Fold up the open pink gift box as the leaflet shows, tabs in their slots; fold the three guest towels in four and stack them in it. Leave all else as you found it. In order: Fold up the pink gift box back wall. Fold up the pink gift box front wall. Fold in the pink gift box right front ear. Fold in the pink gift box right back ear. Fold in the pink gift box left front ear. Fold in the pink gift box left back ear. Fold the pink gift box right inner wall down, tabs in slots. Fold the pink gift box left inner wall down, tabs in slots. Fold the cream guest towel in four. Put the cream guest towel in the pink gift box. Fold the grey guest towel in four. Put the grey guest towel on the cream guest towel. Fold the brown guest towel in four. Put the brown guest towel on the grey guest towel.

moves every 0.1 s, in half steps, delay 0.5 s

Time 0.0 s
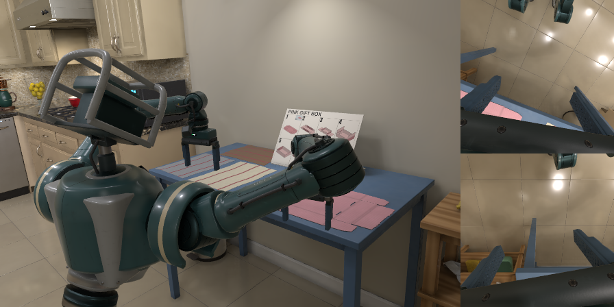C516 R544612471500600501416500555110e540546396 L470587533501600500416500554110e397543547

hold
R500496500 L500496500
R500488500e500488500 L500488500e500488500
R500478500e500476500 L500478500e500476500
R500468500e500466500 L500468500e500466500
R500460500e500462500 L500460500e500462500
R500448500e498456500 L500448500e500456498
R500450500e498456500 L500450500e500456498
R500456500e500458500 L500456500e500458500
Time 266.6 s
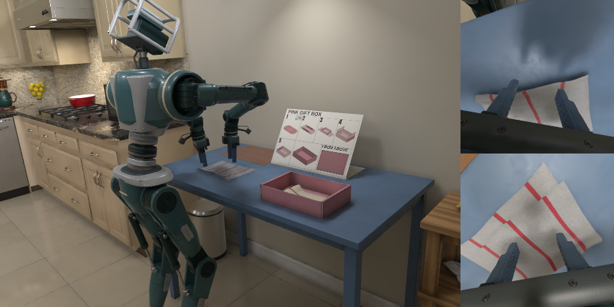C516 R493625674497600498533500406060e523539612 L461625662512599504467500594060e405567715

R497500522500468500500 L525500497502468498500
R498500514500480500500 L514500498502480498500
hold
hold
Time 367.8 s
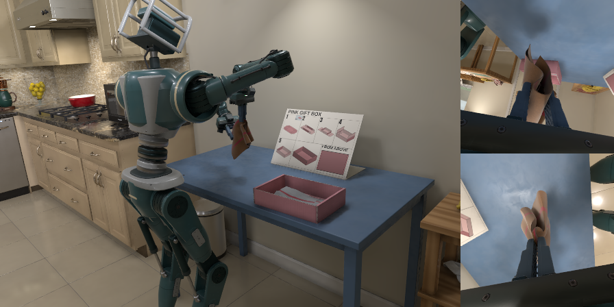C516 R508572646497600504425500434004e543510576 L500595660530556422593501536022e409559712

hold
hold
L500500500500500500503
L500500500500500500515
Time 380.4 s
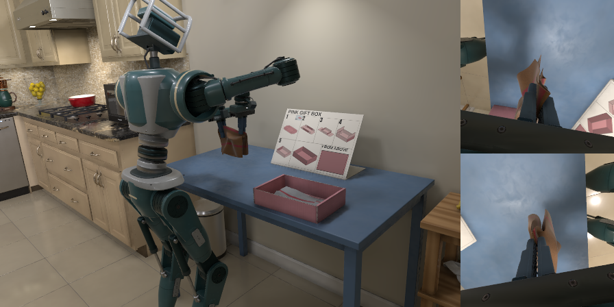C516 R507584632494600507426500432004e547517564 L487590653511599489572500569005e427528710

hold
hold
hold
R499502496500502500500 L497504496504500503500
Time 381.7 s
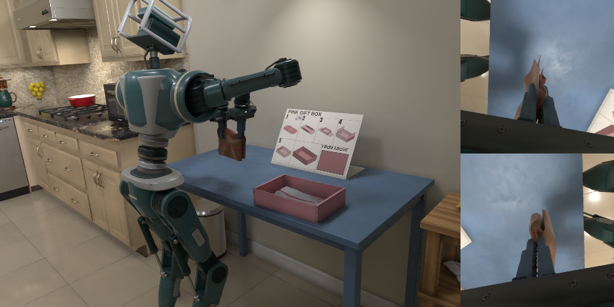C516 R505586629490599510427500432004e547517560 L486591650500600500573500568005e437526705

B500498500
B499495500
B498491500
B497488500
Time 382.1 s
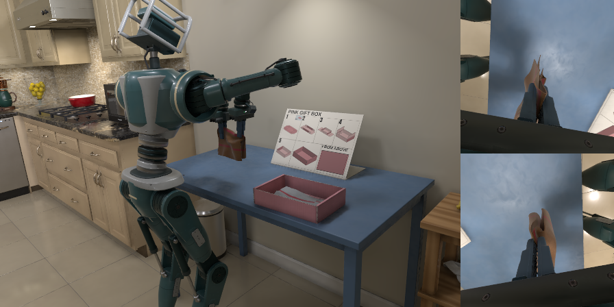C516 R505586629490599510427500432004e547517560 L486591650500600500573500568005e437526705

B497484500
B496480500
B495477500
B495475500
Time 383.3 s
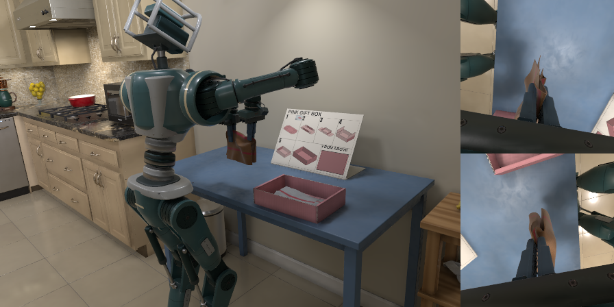C516 R517586609490599510427500432004e559517540 L498591630500600500573500568005e449526685

B492461500
B492461500
B492461500
B492462500
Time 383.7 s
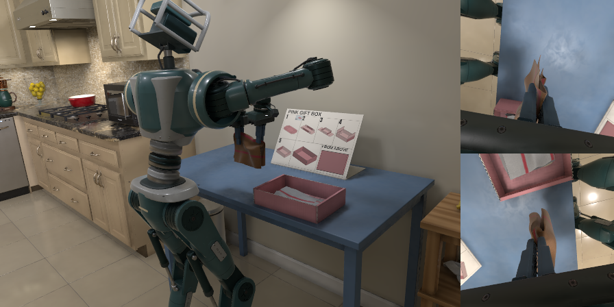C516 R527586594490599510427500432004e568517526 L507591614500600500573500568005e457526671

B492463500
B493464500
B493466500
B494468500
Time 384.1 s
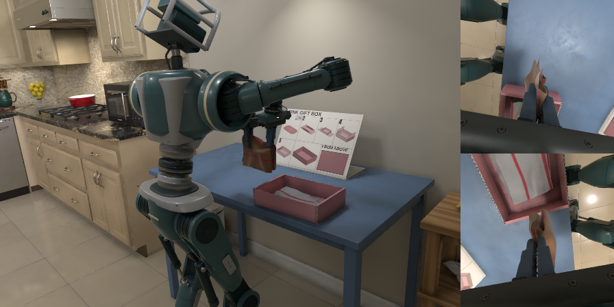C516 R535586581490599510427500432004e577517511 L515591601500600500573500568005e466526656

B494470500
B494473500
B495476500
B496479500
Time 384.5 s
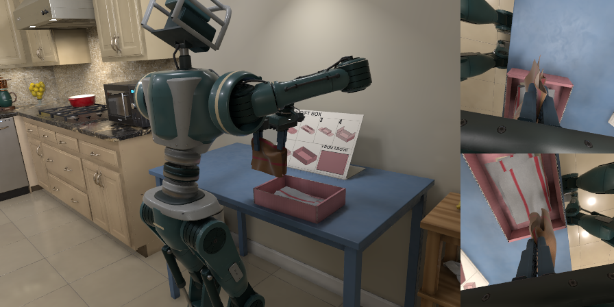C516 R543586567490599510427500432004e585517498 L524591587500600500573500568005e474526643

L500500502 B496482500
B497485500
B498489500
B499492500
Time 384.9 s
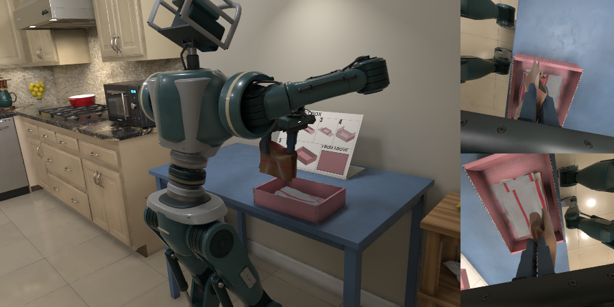C516 R549586557490599510427500432004e592517487 L530591577500600500573500568005e481526632

hold
hold
hold
hold
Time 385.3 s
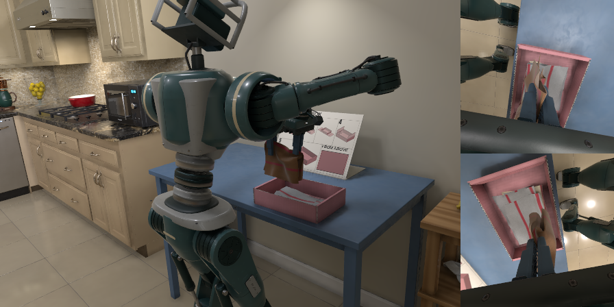C516 R553586551490599510427500432004e595517482 L534591571500600500573500568005e484526626

hold
hold
hold
hold
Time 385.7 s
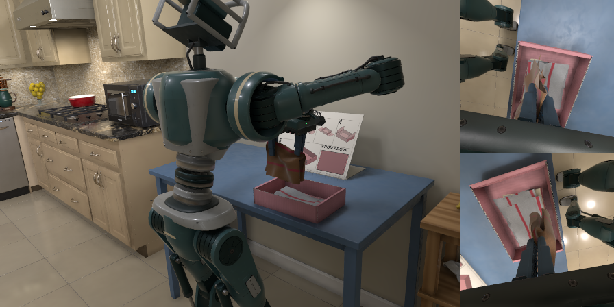C516 R553586550490599510427500432004e596517481 L534591571500600500573500568005e485526626

R503522490 L503522490
R507544481 L508544483
R509552477 L511554479
R509550479 L509550481
R502548484498500502500 L500548484498500502500
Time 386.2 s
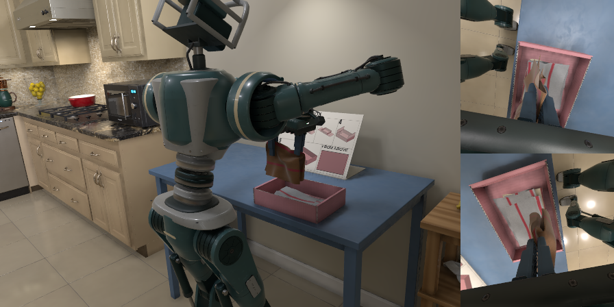C516 R553586550490599510427500432004e596517481 L534591571500600500573500568005e485526626

R497546490495498505500 L497544490495500505500
R500536498495498507500 L500534500493502507500
R503526504495500507500 L503524504493500507500
R507520507493500505500 L507518507493500505500
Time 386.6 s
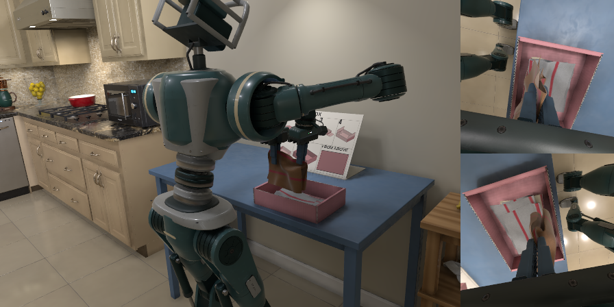C516 R555596546490599510427500432004e597523478 L536602567499600500573500568005e489532623

R511518510493498505500e499502520 L509518507493500505500
R515520512493498507500 L513516512493500507500
R518520517495500507500 L514516514493500507500
R518520517495500507500 L516516514495500507500
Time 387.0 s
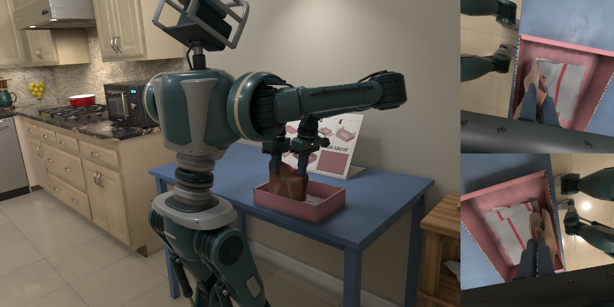C516 R555604545485599506427494431004e597527479 L536609566495600496573507568005e490537622

R520520519493498505500 L518516515495500505500
R522524519493498505500 L518518515493500505500
R522528519495498505500 L518520517493500507500
R522528519495500507500 L520522517493500507500
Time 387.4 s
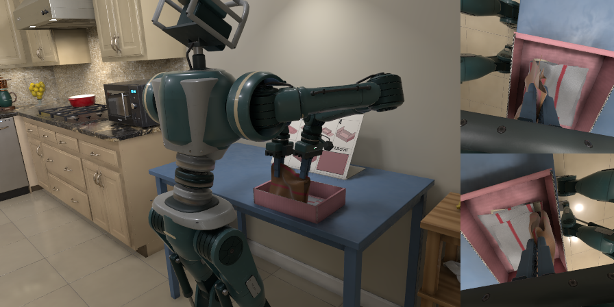C516 R559608548480598501429486431004e597529482 L539613569489599490572515567005e490541622

R521528521493500507500 L520522517495500505500e512510487
R520530519493500505500 L518522517495500505500
R518530517496498503500 L514522514495500505500
R518530515496498503500 L513522512495500505500
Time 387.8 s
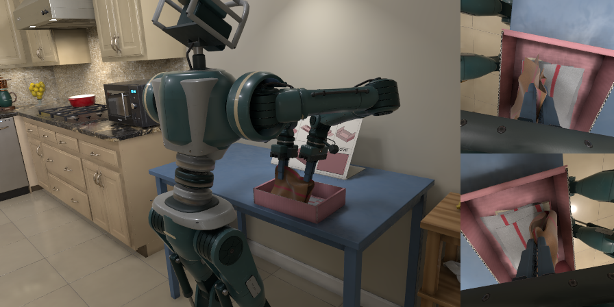C516 R562613552476597496430480431004e597533487 L542617572485598486572520567005e491544620

R518528517495500505500 L515520512496500503500
R516526514497500504500 L515520510
R515526512 L511520510498500502500
R513524512500500500500 L509518509
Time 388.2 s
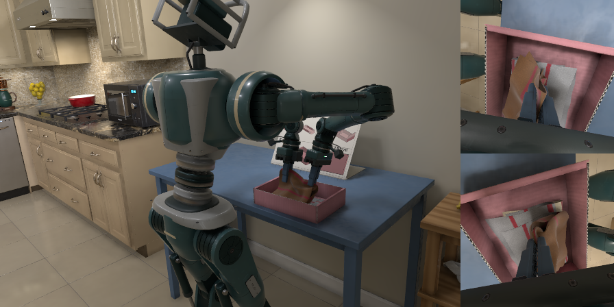C516 R567620557472596492432474431004e595537493 L546623576480596482570527566005e493547618

R513522512498500502500 L509516507498500502500
R509514507 L505510505
hold
hold
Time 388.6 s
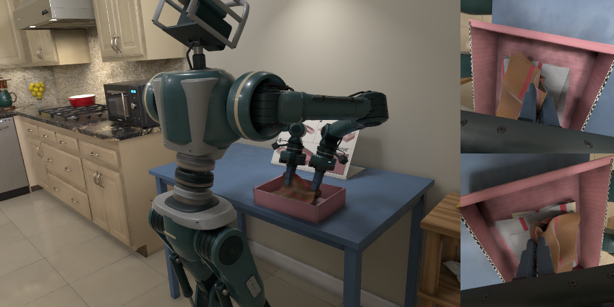C516 R570625559469595490433471432004e594542497 L549626578478595480570530565005e494551615

hold
hold
hold
hold
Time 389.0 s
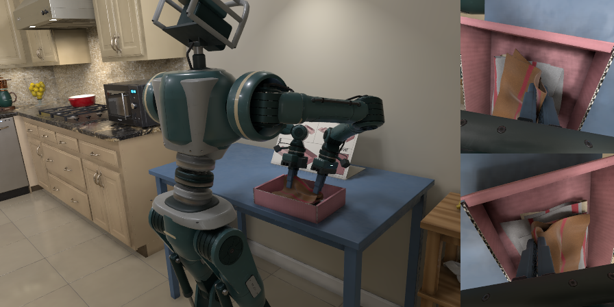C516 R572628561468594489433470432004e593544500 L550629579477595479570531565005e495552613

R502502498
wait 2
R500500498
hold
R504500499 L504500499
R509502495 L508502497
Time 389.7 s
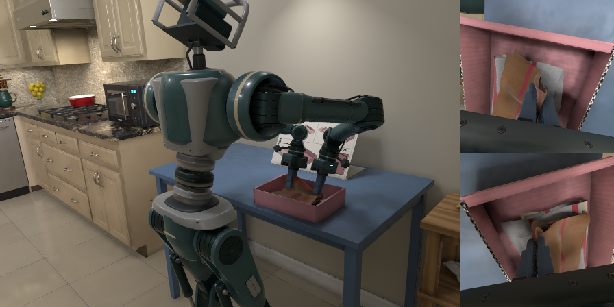C516 R572628561468594489433470432004e593544499 L550629579477595479570531565005e495552613

R511502495500500500510 L511502495500500500510
R506502499500500500505 L508500499500500500503
R504500503500500500511 L506498503500500500505
R503500504e499496508 L503500504
R503498504500500500514e499496508 L504500503500500500508
R503498504e499498506 L504500503
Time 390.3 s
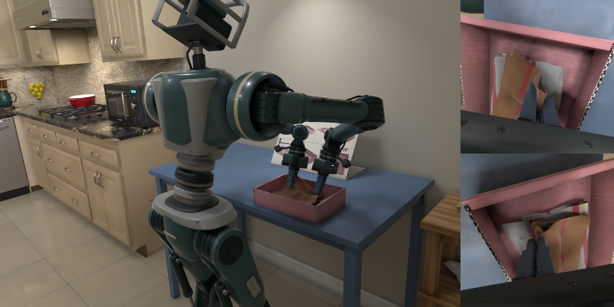C516 R573628560468594489433470432004e593544498 L551629578477595479569531565005e497553612

R505496505500500498500e500496500 L505494507502500498500
R507488505505500495500e503490492 L511488511505500495500
R507482505507500493500e506482489 L514484516507500491500
R509480505507502491500 L514484516507500491500
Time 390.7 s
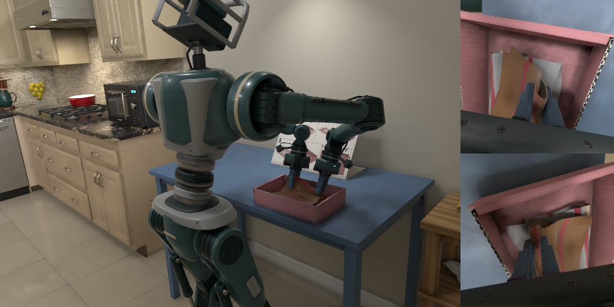C516 R574629561468594489433470432019e593544499 L552629579477595479569531565018e497553611

R509478505507502491500 L512480516507500491500
R510472503509502491500 L510470513507500491500
R510468499509502491500 L505466511507500491500
R510464499507502493500 L504466513509500491500e494468515
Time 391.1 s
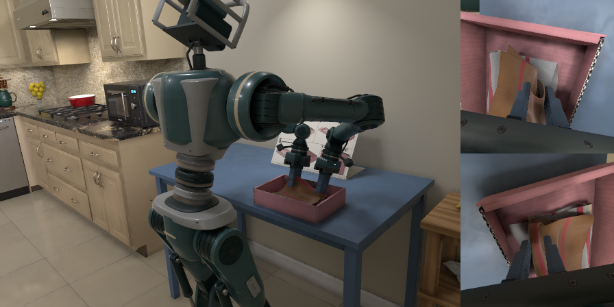C516 R576627562471595491432473432022e594542498 L554627581480596481570528566022e497551612

R505464493505502493509 L495464509507500491509e485466522
R495462479505502491500 L475460503503500492500e471466533
R488460468505500491519 L462458499501500490515
R487460464503500490500 L458460496501500490500
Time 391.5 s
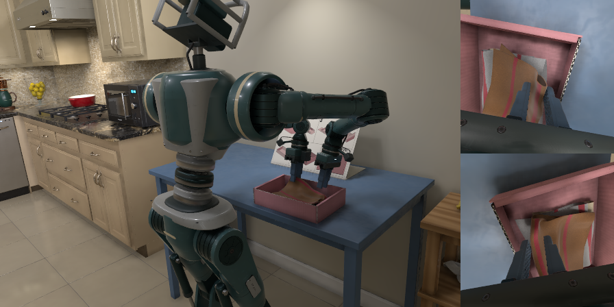C516 R578620562478598498430483431022e595537494 L556621584487598488572518567022e496546615

R489460462503500492511 L460460497501500490510
R489460464503502492500 L462458497501500490500
R489460464503502492510 L460458497501500490510
R489460464503500490500e497472461 L460458499503498490500
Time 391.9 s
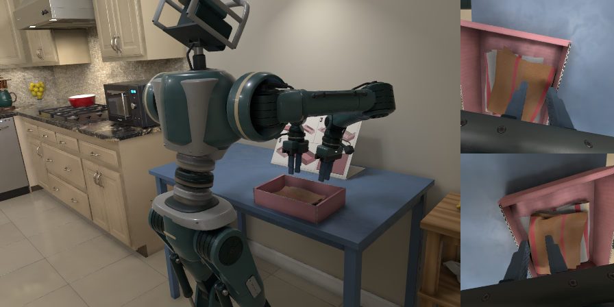C516 R577612559484599503428491431040e597531487 L552612585494599491573510568040e490539622

R492470473501500492500 L468470498501498494500
R496486487 L486486498500500498500
L498498500
hold
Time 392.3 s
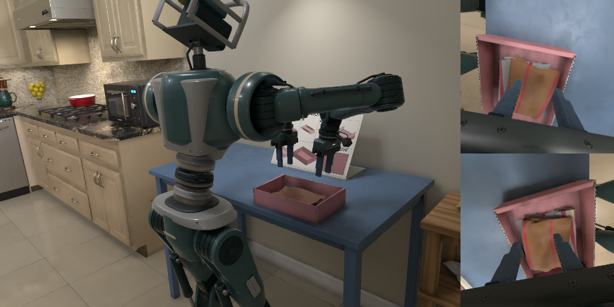C516 R575603551491599506427497432059e597526478 L543603584503600493573503568059e481534628

hold
R498500500 B497500500
B487500500
L498500500 B473499500
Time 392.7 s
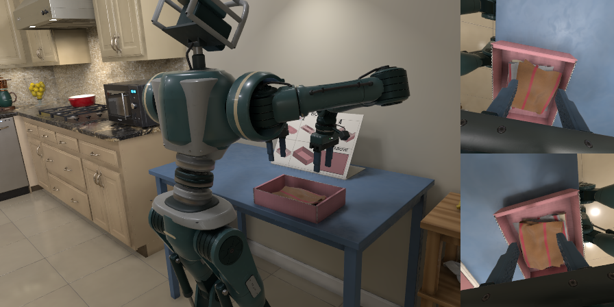C516 R574599547495600506427500432060e597523474 L539599584506600494573500568060e477531631

B459498500
B449497500
B442496500
B439496500
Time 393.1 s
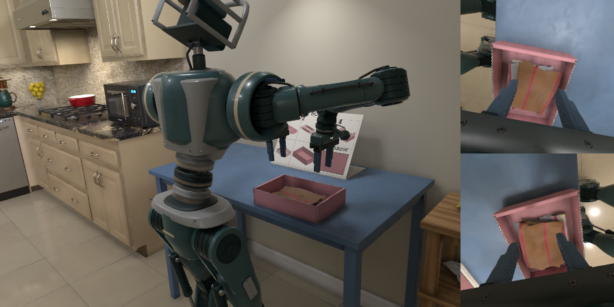C516 R573600547494600506427500432060e595523473 L539599583505600493573500568060e476531629

B440497500
B444497500
B451497500
B462498500
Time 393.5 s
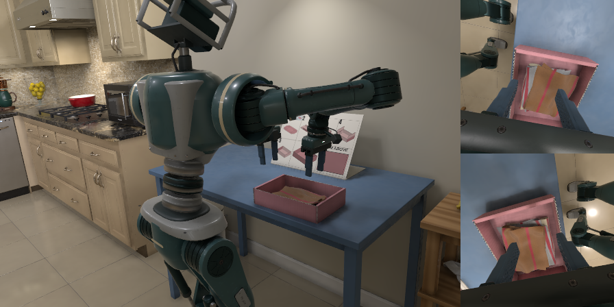C516 R560599533494600506427500432060e581523458 L526599570505600493573501568060e461531614

B476499500
B490499500
hold
hold
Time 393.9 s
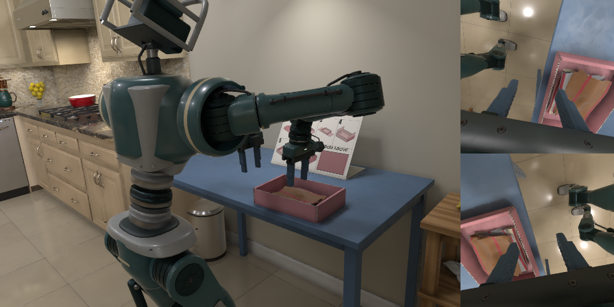C516 R543599515494600506427500432060e564523440 L508599551506600494573500568060e444531597

hold
hold
hold
hold
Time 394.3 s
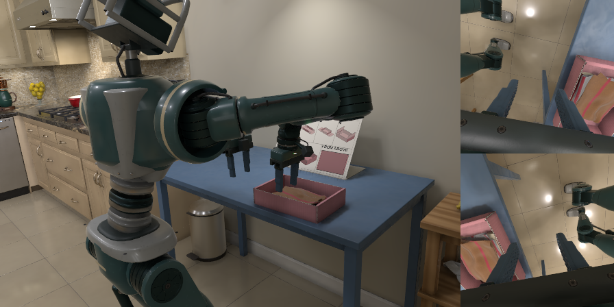C516 R536599508494600506427500432060e560523435 L502599545506600494573500568060e440531592

hold
hold
hold
hold
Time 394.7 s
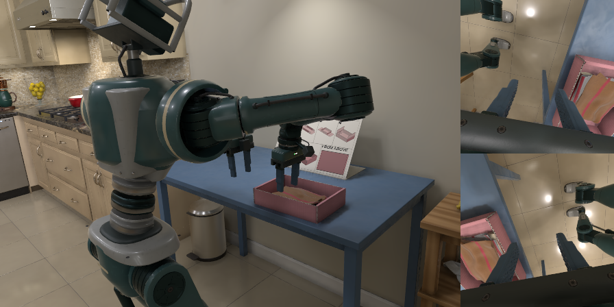C516 R537599508494600506427500432060e560523436 L502599545506600494573500568060e440531592

hold
hold
hold
hold
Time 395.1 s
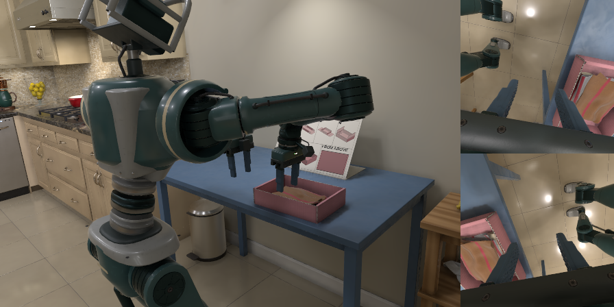C516 R537599508494600506427500432060e560523436 L502599545506600494573500568060e440531592

hold
hold
hold
hold
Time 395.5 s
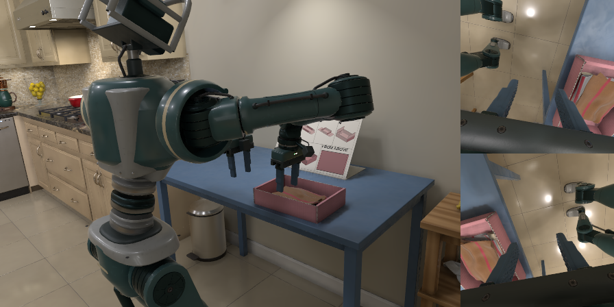C516 R537599508494600506427500432060e560523436 L502599545506600494573500568060e440531592

done
